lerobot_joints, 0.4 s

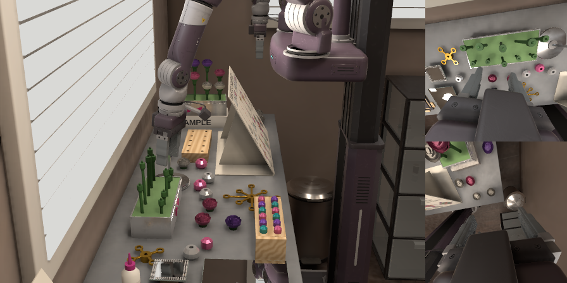R joints 72 26 29 102 0 23 -71, 174 -529 272, 0 0 -100, 0 -100 0, 94. L joints 32 42 37 77 13 20 -62, 430 403 189, 10 -2 -99, -30 -95 -1, 59. Torso joints 885. Base. Camera 236 1750 741, 5 -93 -35, -100 -6 0
{"right_j1.pos": 71.6, "right_j2.pos": 26.2, "right_j3.pos": 29.4, "right_j4.pos": 101.6, "right_j5.pos": -0.2, "right_j6.pos": 22.8, "right_j7.pos": -71.4, "right_grip.pos": 100, "left_j1.pos": 32.4, "left_j2.pos": 41.9, "left_j3.pos": 36.7, "left_j4.pos": 77.5, "left_j5.pos": 12.6, "left_j6.pos": 20.0, "left_j7.pos": -61.5, "left_grip.pos": 63, "t1.pos": 885.4, "forward.pos": 0.0, "left.pos": 0.0, "turn_left.pos": 0.0}

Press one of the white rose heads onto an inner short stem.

{"right_j1.pos": 71.6, "right_j2.pos": 26.2, "right_j3.pos": 29.4, "right_j4.pos": 101.5, "right_j5.pos": -0.1, "right_j6.pos": 22.9, "right_j7.pos": -71.5, "right_grip.pos": 100, "left_j1.pos": 19.1, "left_j2.pos": 33.1, "left_j3.pos": 38.8, "left_j4.pos": 88.1, "left_j5.pos": 8.7, "left_j6.pos": 16.6, "left_j7.pos": -48.4, "left_grip.pos": 63, "t1.pos": 885.5, "forward.pos": 0.0, "left.pos": 0.0, "turn_left.pos": 0.0}
